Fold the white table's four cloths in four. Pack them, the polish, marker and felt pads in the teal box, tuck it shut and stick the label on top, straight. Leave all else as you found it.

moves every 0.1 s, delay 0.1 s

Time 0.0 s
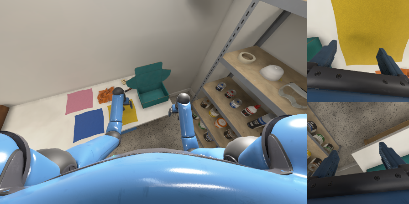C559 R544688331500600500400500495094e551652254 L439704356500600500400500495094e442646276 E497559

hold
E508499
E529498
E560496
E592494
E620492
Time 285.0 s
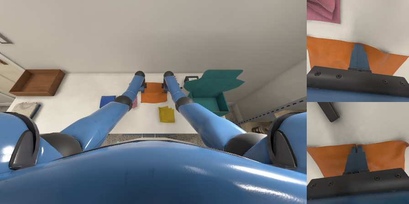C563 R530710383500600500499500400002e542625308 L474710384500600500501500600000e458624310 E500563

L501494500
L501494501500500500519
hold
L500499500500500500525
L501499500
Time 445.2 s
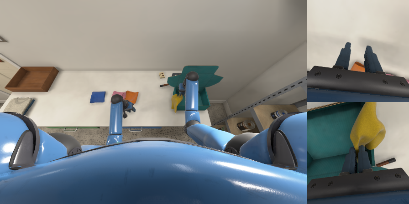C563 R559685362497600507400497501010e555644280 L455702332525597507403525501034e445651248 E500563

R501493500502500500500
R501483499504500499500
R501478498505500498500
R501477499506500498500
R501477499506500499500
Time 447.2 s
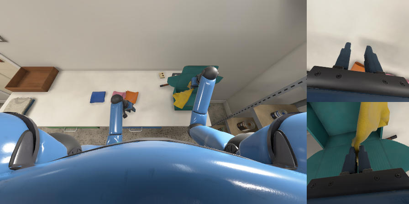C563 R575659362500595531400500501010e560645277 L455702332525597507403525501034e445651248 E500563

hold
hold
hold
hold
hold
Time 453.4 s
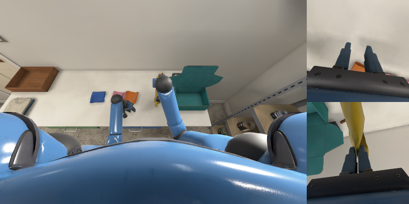C563 R509635354501576565400500501010e538647269 L455702332525597507403525501034e445651249 E500563

R500500499
hold
hold
hold
hold
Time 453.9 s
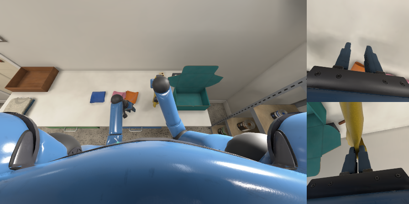C563 R508635354500577564400500500010e538647269 L455702332525597507403524501034e445651249 E500563

R500499500
hold
hold
hold
hold
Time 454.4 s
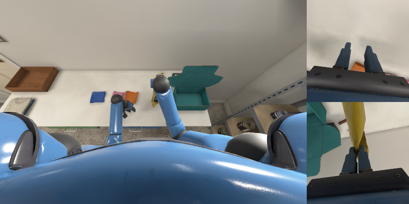C563 R508635354500577564400500500010e538647269 L455702332525597507403525501034e445651248 E500563

hold
hold
hold
hold
hold
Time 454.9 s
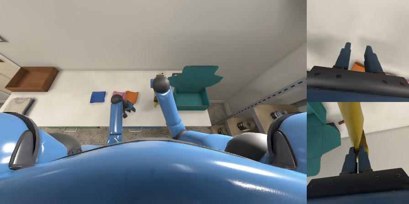C563 R508635354500577564400500500010e538647269 L455702332525597507403525501034e445651248 E500563

hold
hold
hold
hold
hold
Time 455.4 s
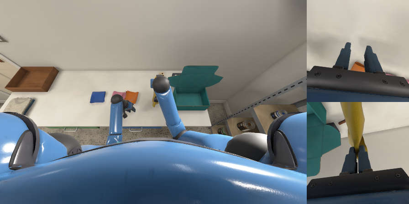C563 R508635354500577564400500500010e538647269 L455702332525597507403525501034e445651248 E500563

hold
hold
hold
hold
hold
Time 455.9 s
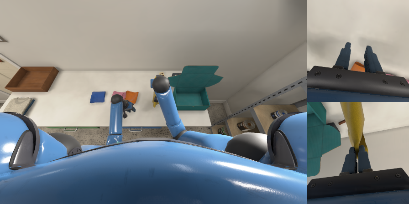C563 R508635354500577564400500500010e538647269 L455702332525597507403525501034e445651248 E500563

hold
hold
hold
hold
hold
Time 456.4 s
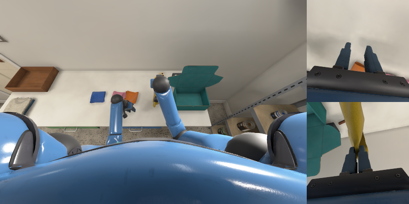C563 R508635354500577564400500500010e538647269 L455702332525597507403525501034e445651248 E500563

hold
hold
hold
hold
R503502499500506503500 L500493502503506499500
R505504499499511506500 L501486505507512497503
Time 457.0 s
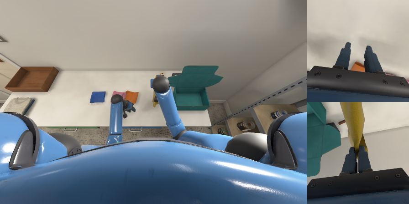C563 R508635354500577564400500500010e538647269 L455702332525597507403525501034e445651248 E500563

R505505498499512508500 L501484505508514496500
R505504498499513508500 L502485505507514496500
R505504499499513507500 L502485505507514496500
R505505499498512507500 L502485505508515496500
R505505498498512508500 L501486505508515496500
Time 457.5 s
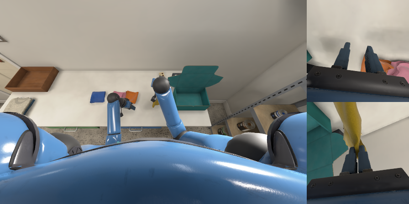C563 R510638354505578562404487523010e538647268 L456694335534593512409529529037e444651249 E500563

R504505498499513508500 L501487505508514497500
R504505498499513507500 L502487504508514497500
R505504498499512507500 L502488504507514496503
R505504498499512507500 L502489505507514496500
R505504498499512507500 L502489505507514496500
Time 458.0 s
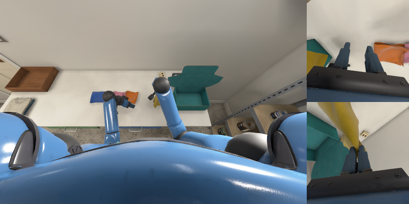C563 R513640353508580559415474546009e539647268 L457687338544589515423528557037e444651251 E500563

R505505498498513508500 L502490504508514496500
R505504498499513508500 L502491504508514496500
R505504498500512506500 L502491504509514497500
R505504497500512506500 L503491505510512497500
R505504497501513506500 L504492505511512497500
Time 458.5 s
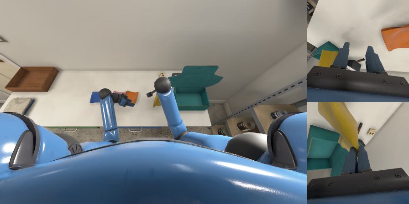C563 R516643352510582556433464565008e540648267 L458682340554583515444523579040e443651255 E500563

R505503498501514505500 L505492505511512497503
R504503498501513505500 L507492505511512497500
R504504498501513506500 L508492505511512497500
R505504498501513506500 L509493505511512497500
R505504498501513506500 L510493505511511497500
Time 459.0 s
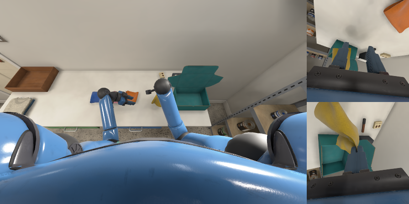C563 R518645350515583554456457579003e541648266 L461677343563576518465507593043e442651256 E500563

R505504497501513506500 L510493505511511496500
R505504497501514506500 L511493504511512496500
R505503497501514506500 L511494504511512497500
R505503497501513505500 L512495504511512497500
R505504497500513505500 L512496504511512497500
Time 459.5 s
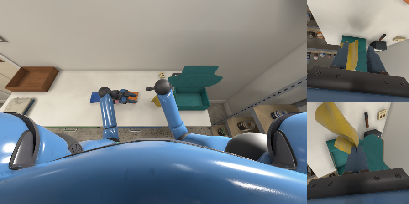C563 R521647349519584551483451586003e541648265 L467674345572568518487488598043e442650258 E500563

R504504497500512505500 L511496504511511497500
R502501498501507504500 L507497503507506498500
R501500499
R500500500500500500500 L500500499500500500500
hold
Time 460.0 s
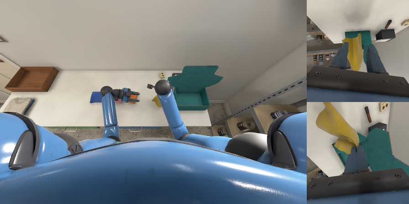C563 R523649348521585549501450586003e542648264 L472672347577562516501474596043e442650260 E500563

hold
R500499500
hold
hold
hold
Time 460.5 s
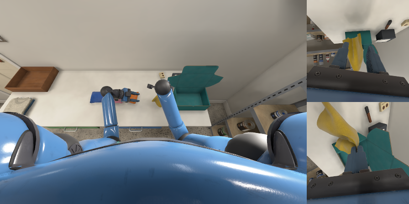C563 R523649348521585549500450587003e542648265 L471673347577562516501474597043e442650260 E500563

hold
hold
R500498501500495498500 L500500500499501499500
R499495502500489495500 L499502499498501497500
R499494502499487494500 L499503499498501496500
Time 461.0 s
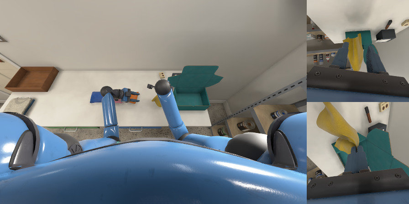C563 R523648348521584549497450587003e542648265 L472673347577562515501475597043e442650261 E500563

R499495502499487494500 L500502499498501496500
R500495502500487494500 L500502499498501496500
R500495502500487494500 L500502499497501496500
R500494502499486494500 L500502499497500496500
R499494503499486494500 L500502499498500497500
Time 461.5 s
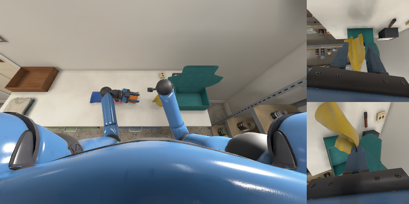C563 R522646349517583553470453583003e542648265 L471674346582556511501479598043e441650262 E500563

R499495503500487494500 L500502499498501497500
R499496502500487494500 L500502499498501496497
R499496502499487494500 L500502499498501496500
R499495502499487494500 L501502499498501496500
R499495502499487494500 L501502499498501496500
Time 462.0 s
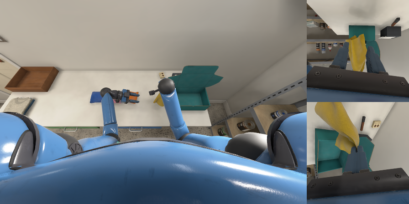C563 R522643351513582556444459572003e542648265 L471675346586550508501483599040e440649264 E500563

R500495502500487494500 L501502499497501496500
R500495502500487494500 L500502499497500496500
R499496502500487493500 L501501499498500496500
R499495502501488492500 L501501499498500496500
R499495502502488493500 L501501499498500496500
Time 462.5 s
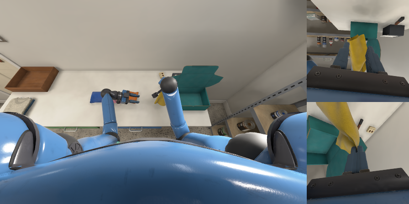C563 R521641352508581558423468556003e542648266 L472677345590544505501488599040e440649265 E500563

R499495502501488493500 L502502499497500496500
R500496502501488492500 L502502499497501496497
R499496503501487492500 L502501499497501496500
R499496502501487493500 L502501499498500496500
R499496502501488493500 L503502499498500496500
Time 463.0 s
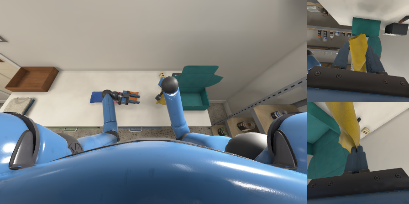C563 R521638353506579561409480535003e542648266 L473677345593537502501493600040e439649267 E500563

R500496502501488492500 L503501499497500496500
R499495502501488492500 L503501499497500496500
R499496502501488493500 L503501499498500496500
R499496503501487493500 L504501499498501496500
R500496502501488493500 L504501499498501496500
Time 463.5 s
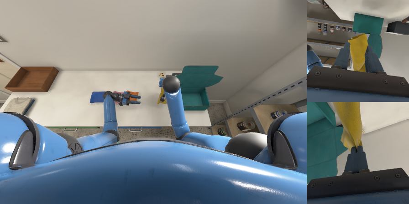C563 R521636355502577564401493512003e543648267 L474678345596530500500498600037e439648268 E500563

R499498501501493495500
R499499500 L500500500499500499500
hold
hold
hold
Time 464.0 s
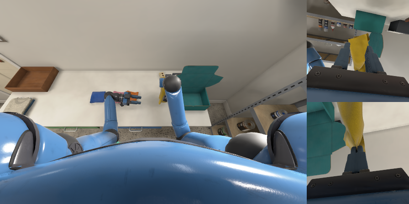C563 R520635355501576565400500501003e543648267 L475679345597526499501500600037e439648269 E500563

hold
hold
hold
hold
hold
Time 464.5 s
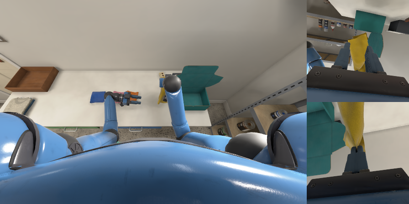C563 R520635355501576565400500501003e543648267 L475679345597526499501500600037e439648269 E500563

hold
hold
hold
hold
hold
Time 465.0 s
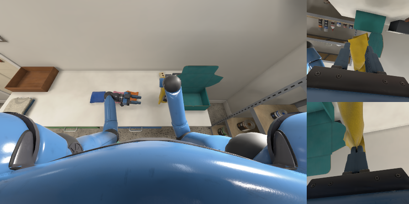C563 R520635355501576565400500501003e543648267 L475679345597526499501500600037e439648269 E500563

hold
hold
hold
hold
hold
